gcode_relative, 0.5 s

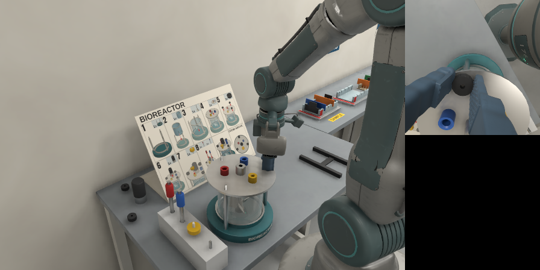R 333 -103 185, 0 0 -100, -63 78 0, 26. Base. Camera -100 491 698, 67 -56 -49, -66 -75 -4

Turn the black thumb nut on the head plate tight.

G91 G1 X13.6 Y0.6 Z-0.2 A0.1 B0.1 C-63.2 S0.0
